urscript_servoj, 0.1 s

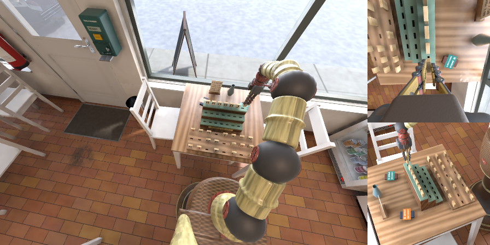R joints 11 43 17 63 0 57 -102, 756 -145 974, -1 0 -100, 100 0 -1, 11. Torso joints 282. Base. Camera 49 200 1757, 50 9 -86, 18 -98 0
servoj([0.1994, 0.7563, 0.2929, 1.1059, 0.0027, 0.9935, -1.7740])
rq_move(234)
set_torso([0.282])
set_base([0.000, 0.000, 0.0000])

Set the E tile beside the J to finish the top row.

servoj([0.1976, 0.7577, 0.3037, 1.1135, 0.0014, 0.9683, -1.7712])
rq_move(255)
